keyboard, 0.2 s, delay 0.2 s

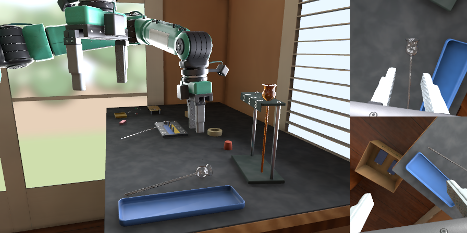R -135 53 485, 0 100 0, 41 0 91, 110. L 57 197 668, 5 100 -3, 31 -4 -95, 38. Camera 347, 0 25 97, 100 0 0

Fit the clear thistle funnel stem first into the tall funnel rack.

L> d4 f30 s2 k1 q1 j3 z20
